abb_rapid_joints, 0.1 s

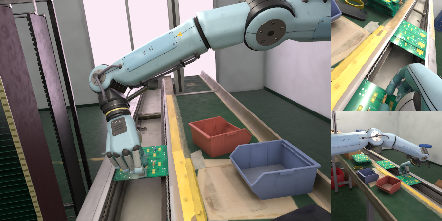R joints -52 80 -32 38 -115 -92 75, 676 501 3, -16 -20 -97, -74 68 -2, 9, tips 18 30 107, 18 63 108, 7 45 66, -10 42 59, -21 41 53. Torso joints 564. Camera 272 809 302, 68 -67 -30, -72 -69 -10
MoveAbsJ [-52.5,79.7,-31.7,37.5,-115.4,-92.1,74.7], vmax, fine, tool0;
g_MoveTo 8.7;
Set_thumb [17.9,29.9,106.7];
Set_index [17.8,62.5,108.2];
Set_middle [6.7,44.7,65.6];
Set_ring [-10.0,41.7,58.5];
Set_little [-21.3,40.6,53.1];
Set_torso [564.4];

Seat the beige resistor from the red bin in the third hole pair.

MoveAbsJ [-52.4,79.9,-31.7,37.3,-115.3,-92.1,74.7], vmax, fine, tool0;
g_MoveTo 0.0;
Set_thumb [17.7,32.3,104.9];
Set_index [18.7,57.4,106.0];
Set_middle [6.8,44.7,65.6];
Set_ring [-10.2,42.5,57.6];
Set_little [-21.3,40.9,52.6];
